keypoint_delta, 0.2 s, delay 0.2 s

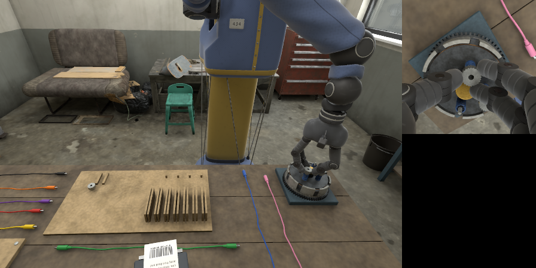R 357 462 489, 0 100 -1, -80 0 60, 11, tips 0 -18 177, 15 19 178, -15 12 177. Base. Camera 579, 1 57 82, 100 -1 0

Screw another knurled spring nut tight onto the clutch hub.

R498501497476499498522499501t500507498i500492497m500497499 B500500500
